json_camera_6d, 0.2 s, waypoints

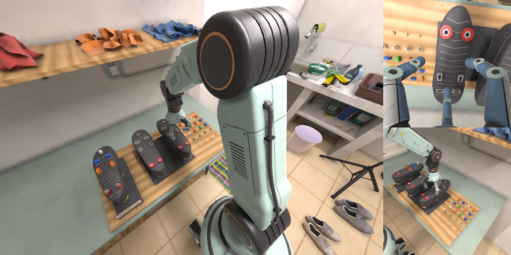R -76 17 680, 0 67 74, -98 16 -15, 87, tips 0 -56 147, 42 24 147, -43 25 147. Base. Camera 714, 0 -67 -75
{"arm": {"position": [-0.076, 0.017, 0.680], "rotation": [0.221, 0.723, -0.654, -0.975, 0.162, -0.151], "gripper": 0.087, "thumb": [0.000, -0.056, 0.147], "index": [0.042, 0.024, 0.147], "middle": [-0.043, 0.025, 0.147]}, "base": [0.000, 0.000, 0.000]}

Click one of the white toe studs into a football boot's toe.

{"arm": {"position": [-0.052, -0.019, 0.713], "rotation": [0.195, 0.733, -0.651, -0.981, 0.143, -0.133], "gripper": 0.068, "thumb": [0.000, -0.048, 0.147], "index": [0.031, 0.018, 0.147], "middle": [-0.033, 0.019, 0.147]}, "base": [0.000, 0.000, 0.000]}
